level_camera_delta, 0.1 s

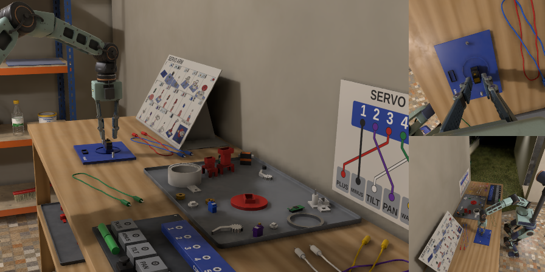R -329 459 1778, 0 100 0, 93 0 37, 29. Base. Camera 540, 0 25 97, 100 -1 0

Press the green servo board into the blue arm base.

R526473478501503501500 B500500500
